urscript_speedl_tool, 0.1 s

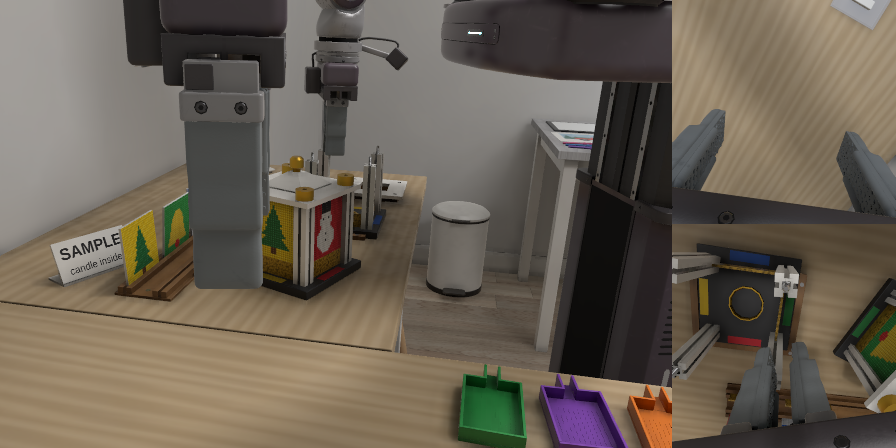R 2 174 897, -1 100 0, 13 0 -99, 16. L -47 98 293, 0 100 0, 8 0 -100, 94. Base. Camera 314, 1 32 95, 100 -3 0

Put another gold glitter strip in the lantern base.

speedl(in_tool([-0.199, -0.044, -0.055, 0.01, 0.00, -1.45]), a=5) # right
rq_move(212) # right
speedl(in_tool([0.000, 0.000, 0.000, 0.00, 0.00, 0.00]), a=5) # left
rq_move(0) # left
set_base([0.000, 0.000, 0.00])
